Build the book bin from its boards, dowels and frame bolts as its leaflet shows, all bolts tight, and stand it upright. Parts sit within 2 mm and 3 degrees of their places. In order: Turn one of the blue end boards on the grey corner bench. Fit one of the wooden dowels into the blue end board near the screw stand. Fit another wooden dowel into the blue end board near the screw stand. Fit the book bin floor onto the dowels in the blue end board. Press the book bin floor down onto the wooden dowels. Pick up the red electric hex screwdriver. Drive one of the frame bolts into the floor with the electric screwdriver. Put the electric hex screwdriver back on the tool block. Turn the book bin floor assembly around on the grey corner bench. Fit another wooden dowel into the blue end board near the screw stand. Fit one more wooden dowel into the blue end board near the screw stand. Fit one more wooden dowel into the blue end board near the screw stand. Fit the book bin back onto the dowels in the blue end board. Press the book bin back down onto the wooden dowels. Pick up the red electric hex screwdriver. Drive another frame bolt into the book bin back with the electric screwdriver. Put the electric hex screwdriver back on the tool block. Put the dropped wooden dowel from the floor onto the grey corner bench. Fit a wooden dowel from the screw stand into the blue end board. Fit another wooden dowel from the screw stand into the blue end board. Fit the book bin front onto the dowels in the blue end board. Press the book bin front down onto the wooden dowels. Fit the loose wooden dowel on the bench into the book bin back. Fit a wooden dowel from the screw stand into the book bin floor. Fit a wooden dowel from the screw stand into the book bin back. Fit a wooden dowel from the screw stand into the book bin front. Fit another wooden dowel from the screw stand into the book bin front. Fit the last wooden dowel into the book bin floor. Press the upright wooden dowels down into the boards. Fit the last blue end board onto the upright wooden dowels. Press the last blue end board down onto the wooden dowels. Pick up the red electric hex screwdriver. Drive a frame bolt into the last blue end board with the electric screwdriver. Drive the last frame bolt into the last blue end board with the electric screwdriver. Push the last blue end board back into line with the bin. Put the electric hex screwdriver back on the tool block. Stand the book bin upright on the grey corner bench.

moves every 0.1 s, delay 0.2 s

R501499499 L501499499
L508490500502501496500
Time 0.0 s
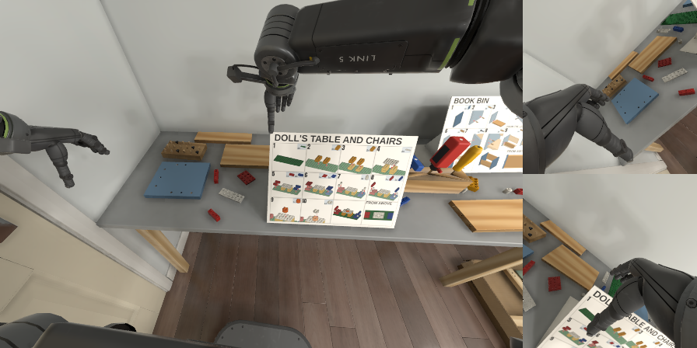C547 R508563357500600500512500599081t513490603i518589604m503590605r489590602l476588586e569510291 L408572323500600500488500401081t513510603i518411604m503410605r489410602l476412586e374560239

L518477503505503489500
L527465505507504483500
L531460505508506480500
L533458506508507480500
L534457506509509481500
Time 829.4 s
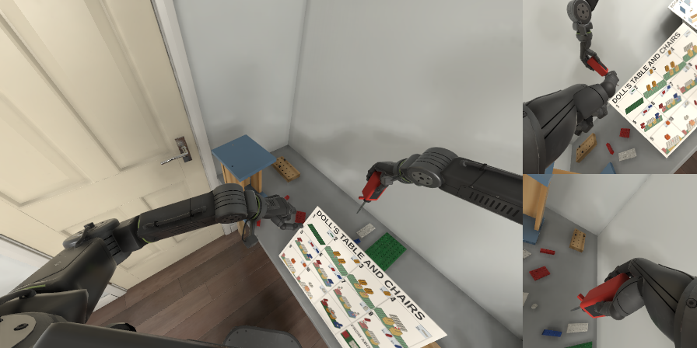C547 R593618349505600501494499600036t515517605i519566607m505564607r489563604l477556592e627557257 L516623317519598508410521461000t562427557i518465554m504448563r492469549l483469546e417601289

B516507512
B525512519
B533517524
B540520529
B545523534
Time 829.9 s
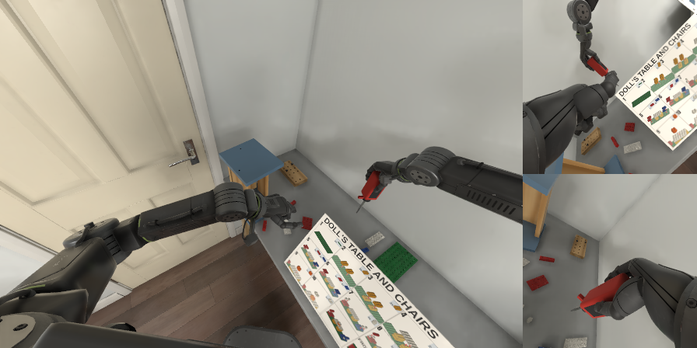C547 R592619351504600501494499600036t515517605i519566607m505564607r489563604l477556592e623557260 L515623319519598508410520461000t562427557i518465554m504448563r492469549l483469546e414601292

B548525537
B551526539
B552527540
B552527539
B550526538
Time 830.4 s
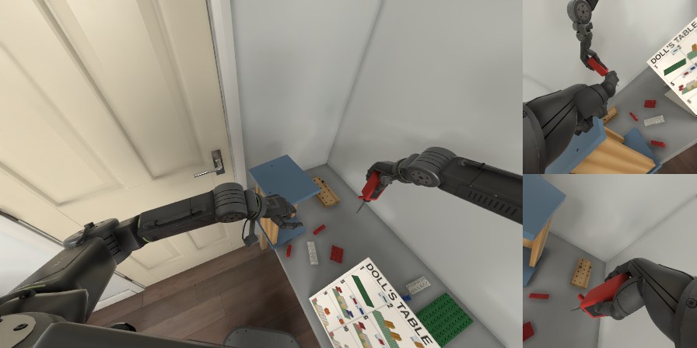C547 R593619350504600501494499600036t515517605i519566607m505564607r489563604l477556592e625557255 L515623318519598508410520461000t562427557i518465554m504448563r492469549l483469546e416601289

B547524536
B542521532
B536518527
B529514522
B521510516
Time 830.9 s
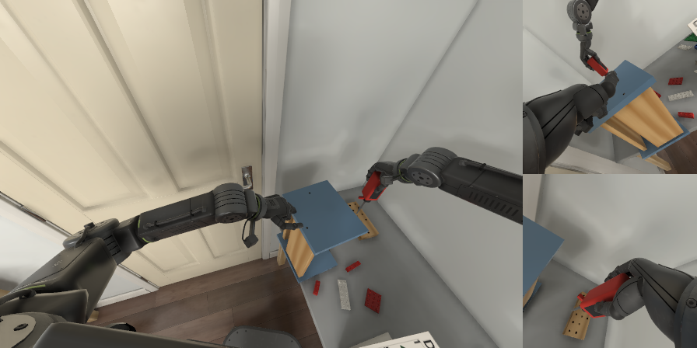C547 R593619349504600501494500600036t515517605i519566607m505564607r489563604l477556592e626557254 L516623317519598507410521461000t562427557i518465554m504448563r492469549l483469546e416601287

B512506509
hold
hold
R516507502500506500500 B500500500
R531516510500513500500
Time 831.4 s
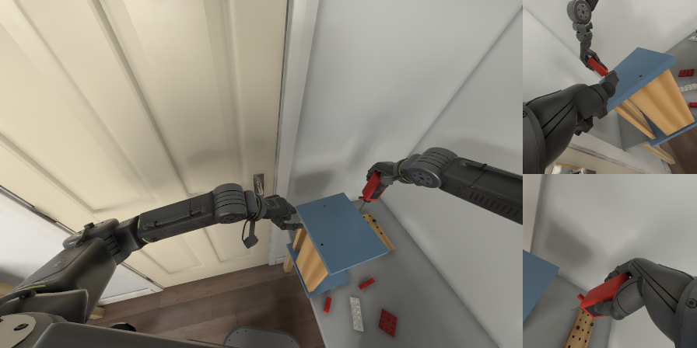C547 R593619349504600501494499600036t515517605i519566607m505564607r489563604l477556592e625557258 L516623317519598508410521461000t562427557i518465554m504448563r492469549l483469546e415601289

R541524517500518500500
R544525518501519500500
R545525515501519499500
R545524513501519499500
R545523512501520499500
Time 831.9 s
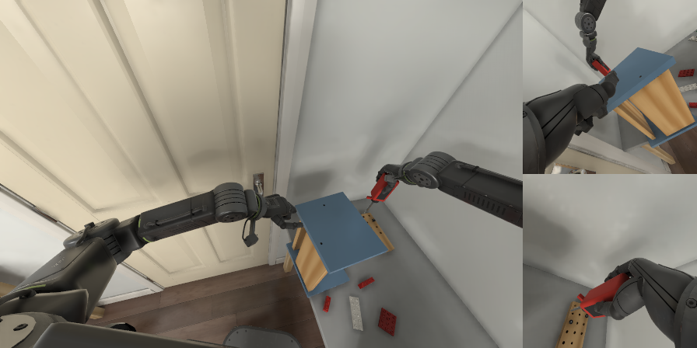C547 R607627355504600500515500599036t515517605i519566607m505564607r489563604l477556592e623560261 L516623318519598508410520461000t562427557i518465554m504448563r492469549l483469546e415601290

R544523513501519499500e486512522
R540524513501518499500
R534524512500515499500
R525524508500511499500
R516524504501507499500
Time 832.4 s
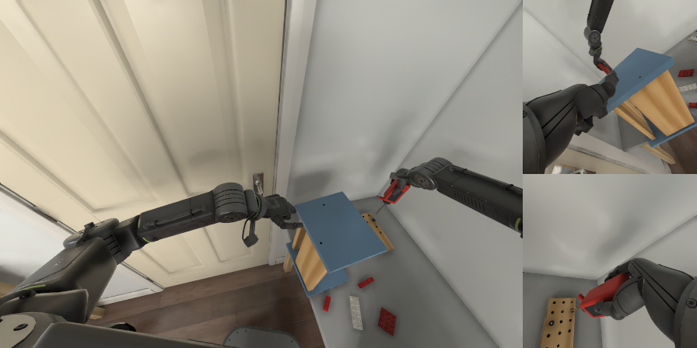C547 R626638361504600499541499591036t515517605i519566607m505564607r489563604l477556592e618565269 L516623318519598508410520461000t562427557i518465554m504448563r492469549l483469546e414601290

R508524501501504499500
R502523499
R499516499
hold
hold
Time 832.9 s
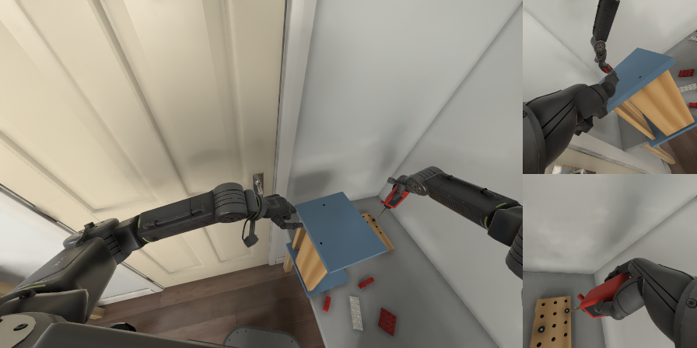C547 R632650363504600499549499587036t515517605i519566607m505564607r489563604l477556592e612572275 L516623318519598508410521461000t562427557i518465554m504448563r492469549l483469546e414601290

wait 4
R498497498
hold
hold
hold
R497498500
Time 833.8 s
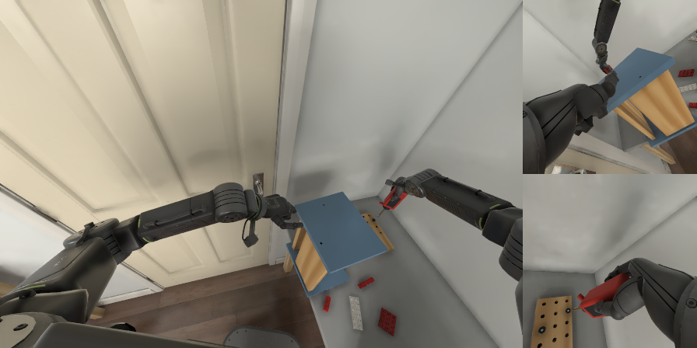C547 R632651363504600499549499587036t515517605i519566607m505564607r489563604l477556592e611574276 L516623318519598508410521461000t562427557i518465554m504448563r492469549l483469546e414601290

R496499501500500499500
R496503501
R497507500
R498508499
R499507499
R498505499
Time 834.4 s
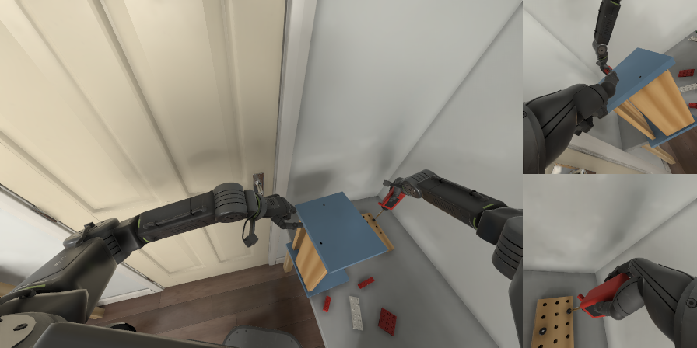C547 R631653364505600499549499587036t515517605i519566607m505564607r489563604l477556592e610575277 L516623318519598508410521461000t562427557i518465554m504448563r492469549l483469546e415601290

R498504498
R498503498
R498502498
R498503498
R499504499
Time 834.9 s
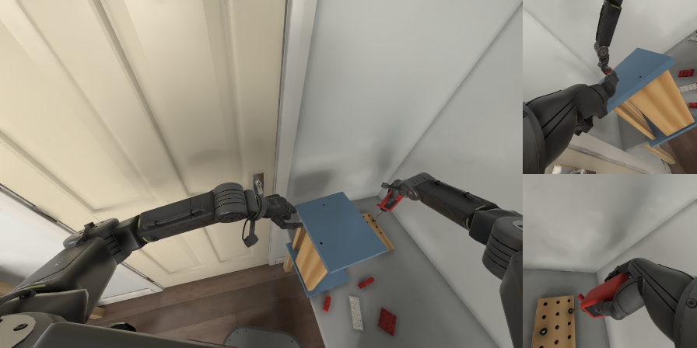C547 R632656364505600499549498587036t515517605i519566607m505564607r489563604l477556592e608577278 L516623318519598508410521461000t562427557i518465554m504448563r492469549l483469546e415601290

hold
hold
hold
hold
hold
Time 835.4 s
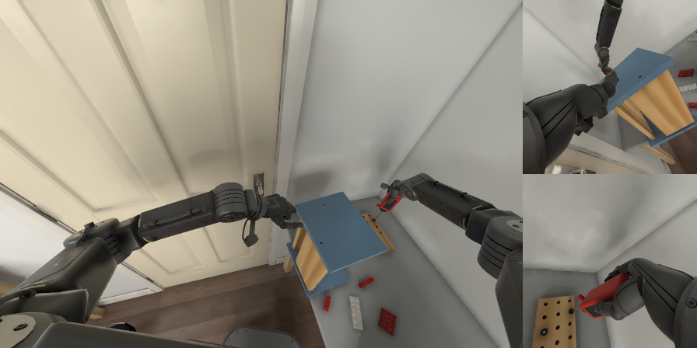C547 R632657365505600499549498587036t515517604i519566607m505564607r489563604l477556592e607578279 L516623318519598508410521461000t562427557i518465554m504448563r492469549l483469546e415601291

R499497498
R499493498
R499487498
R499482498
R499478498
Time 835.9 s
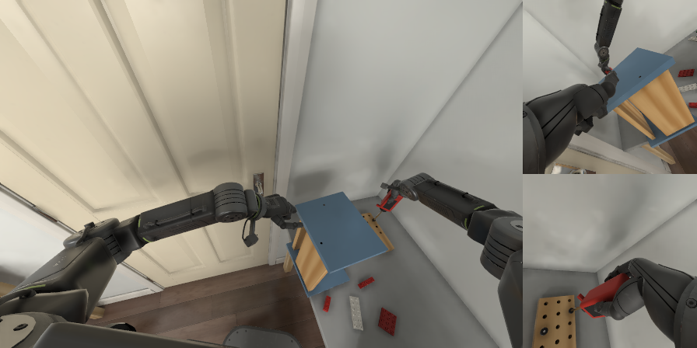C547 R631656364505600499549499587036t515517604i519566607m505564607r489563604l477556592e608577278 L516623318519598508410520461000t562427557i518465554m504448563r492469549l483469546e415601290

R498475498e507486498
R498472498e508484498
R498473498e507483497
R499480498e505490498
R499488499
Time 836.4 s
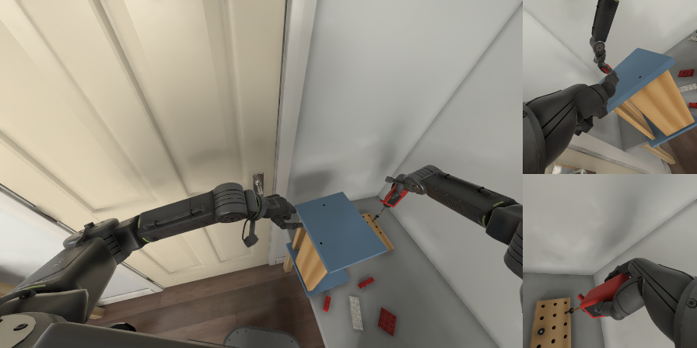C547 R631647364505600499549498587036t515517604i519566607m505564607r489563604l477556592e612572276 L516623318519598508410521461000t562427557i518465554m504448563r492469549l483469546e414601290

hold
hold
hold
R496476493503499499500
R493456488505497498500 L500500498
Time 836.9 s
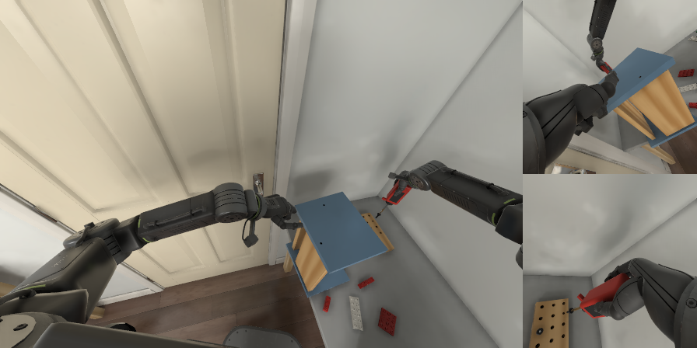C547 R631644364505600499549499587036t515517604i519566607m505564607r489563604l477556592e613569275 L516623318519598508410520461000t562427557i518465554m504448563r492469549l483469546e414601290

R488441484506495498500 L507500493500502502500
R483439482505494498500 L515501488499503503500
R478439482503492499500 L521502486499504504500
R474441484502491500500e513479477 L523504486499504505500
R470443484501489500500e511479478 L524504487499505505500
